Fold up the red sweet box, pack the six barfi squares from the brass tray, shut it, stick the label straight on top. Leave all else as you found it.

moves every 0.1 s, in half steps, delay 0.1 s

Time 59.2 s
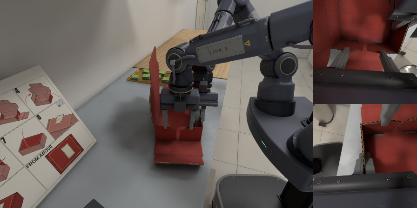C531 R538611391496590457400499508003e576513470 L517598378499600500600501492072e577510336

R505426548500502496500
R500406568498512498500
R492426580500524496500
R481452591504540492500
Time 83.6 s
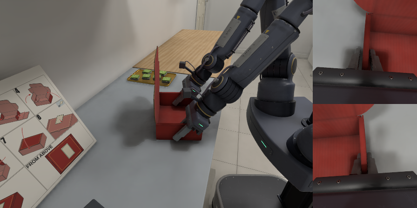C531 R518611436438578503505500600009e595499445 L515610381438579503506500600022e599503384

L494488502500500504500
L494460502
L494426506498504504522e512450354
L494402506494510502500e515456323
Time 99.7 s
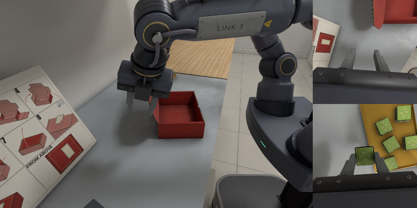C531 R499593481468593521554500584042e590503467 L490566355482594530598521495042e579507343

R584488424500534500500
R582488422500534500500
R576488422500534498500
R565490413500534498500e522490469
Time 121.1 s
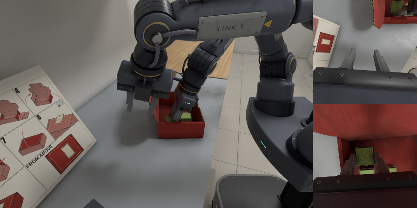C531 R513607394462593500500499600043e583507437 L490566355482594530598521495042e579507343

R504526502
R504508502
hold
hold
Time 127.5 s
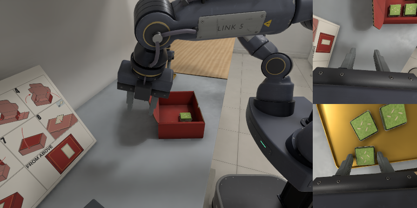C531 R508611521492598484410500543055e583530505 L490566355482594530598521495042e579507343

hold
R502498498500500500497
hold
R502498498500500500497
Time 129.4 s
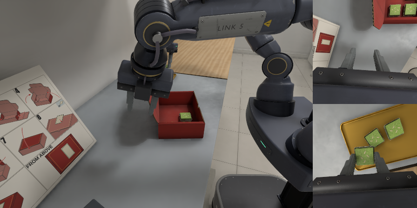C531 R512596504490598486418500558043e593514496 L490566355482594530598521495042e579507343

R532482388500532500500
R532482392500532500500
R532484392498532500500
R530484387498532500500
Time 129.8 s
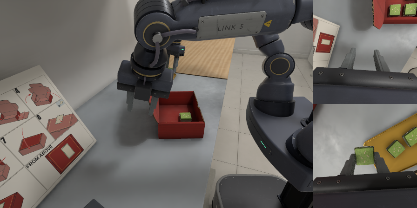C531 R518593482487598489433499575043e600505488 L490566355482594530598521495042e579507343

R526484389498532500500
R518486393500532500500
R508488390500532500500
R496490388498532500500
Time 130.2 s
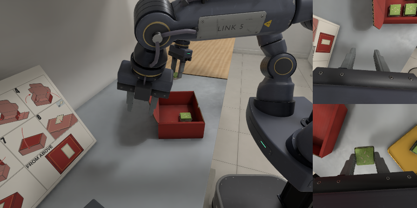C531 R523590459484598492452499588043e602502481 L490566355482594530598521495042e579507343

R488494389498532498500
R480496391500532500500
R476496391500532500500
R474496390498532500500
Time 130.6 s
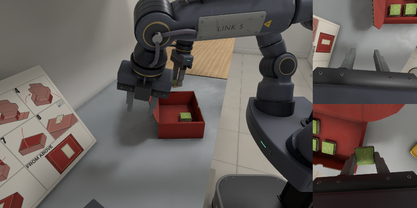C531 R519589436483598496473499596043e593502471 L490566355482594530598521495042e579507343

R475498395498530500500
R479508407500528502500
R482520421500526502500
R489540447500516500500
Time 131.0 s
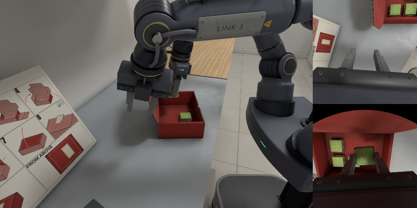C531 R514590416483598500494499600043e583505458 L490566355482594530598521495042e579507343

R494556470498506500500
R499566490e469524488
R500570498e470522494
R502562500e474520493
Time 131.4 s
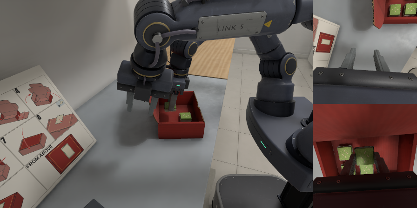C531 R513602410483599500499500600043e577510454 L490566355482594530598521495042e579507343

R502548500500500502509e480516491
R504528502
hold
hold
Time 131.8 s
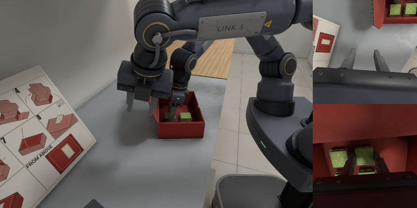C531 R513611410482598500499500600050e575512453 L490566355482594530598521495042e579507343

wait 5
R502500502
hold
hold
hold
R502452502
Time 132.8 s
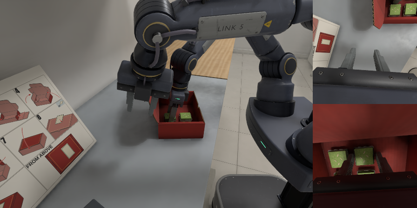C531 R513611410482598500499500600052e575512453 L490566355482594530598521495042e579507343

R502412506500500500506
R503406524
R503434548500502500500
R504466580500504498500
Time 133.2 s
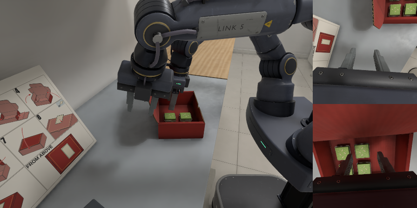C531 R513595415482598500500500600058e582507458 L490566355482594530598521495042e579507343

R507486604500506498500
R508498615500506500500
R508500615500506500500
R504502616500506500500
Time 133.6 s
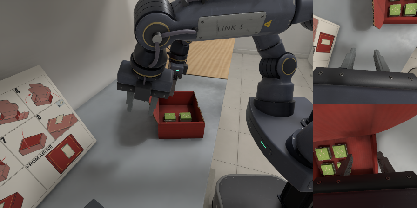C531 R514593437482598500504500600058e589504469 L490566355482594530598521495042e579507343

R500502612
R492502614502504500500
R482502607502506500500
R468502604500506500500
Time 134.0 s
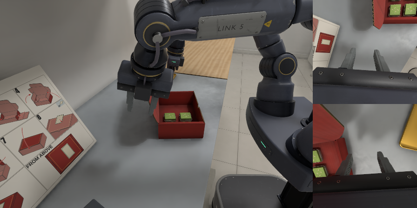C531 R512594460483598501507500600058e592504477 L490566355482594530598521495042e579507343

R457500604500506500500
R449500601500506500500
R445502599502506500500
R443502601502506500500
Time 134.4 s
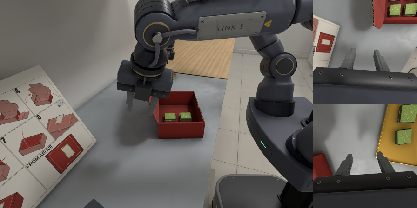C531 R502594481483599502511500599058e586510482 L490566355482594530598521495042e579507343

R443502601500506500500
R443502601500506502500
R447504593502506502500
R456518580
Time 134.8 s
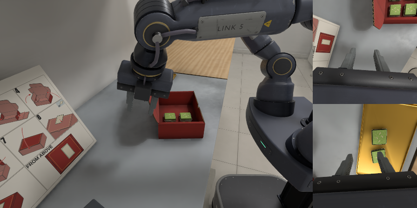C531 R490595502483599502515500599058e576521487 L490566355482594530598521495042e579507343

R467530560
R482524531500502500500
R495508510
hold
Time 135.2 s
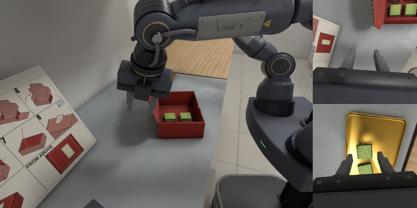C531 R485600510484599503517500599058e570529489 L490566355482594530598521495042e579507343

hold
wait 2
R500496496
hold
hold
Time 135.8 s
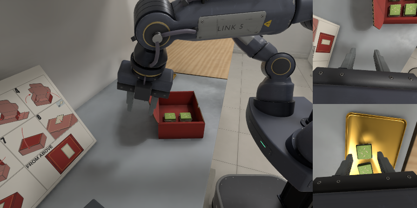C531 R485600510483599503517500599058e570529489 L490566355482594530598521495042e579507343

hold
R502524498
R502546498500500502500
R504552498
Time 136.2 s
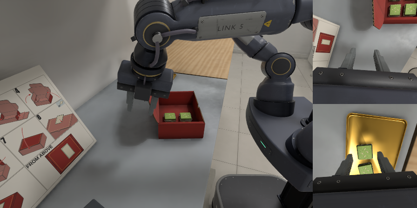C531 R485603509483599503517500599058e570530489 L490566355482594530598521495042e579507343

R504540498
R502524498
hold
hold
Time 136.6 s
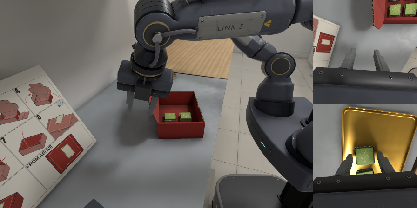C531 R485610509483598503517500599058e569531490 L490566355482594530598521495042e579507343

R504498498500500500497
hold
R502498500
hold
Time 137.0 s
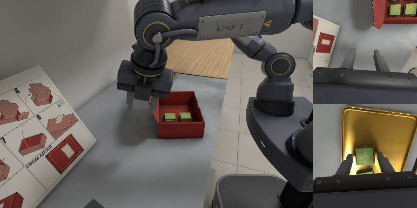C531 R485610509483598503517500599055e569531490 L490566355482594530598521495042e579507343

R502498498500500500497
R502498498
R502498498500500500497
hold
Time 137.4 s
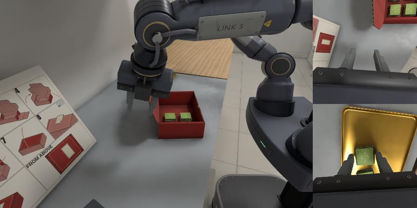C531 R485610509483598503517500599049e569531490 L490566355482594530598521495042e579507343

R502498500500500500497
hold
R502498500500500500497
R502498498
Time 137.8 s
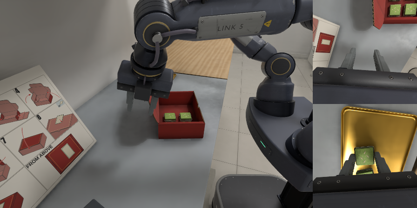C531 R485610509483599503517500599043e569531490 L490566355482594530598521495042e579507343

R502498498500500500497
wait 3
R504456494
R511418487
R524418459502498502500e535450488
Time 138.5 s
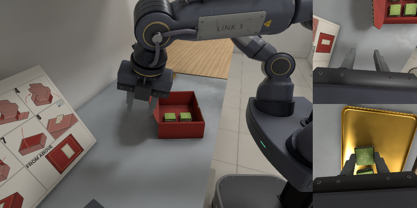C531 R485605509483598503517500599043e571528489 L490566355482594530598521495042e579507343

R542450430500496500500
R553472411500494500500
R557478405500494500500
R561482399500494500500
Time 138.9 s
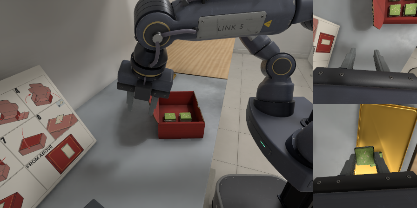C531 R494596495482598503514500599043e581515485 L490566355482594530598521495042e579507343

R559482399500494500500
R559484401500494500500
R557482401500494498500
R553482399498494498500
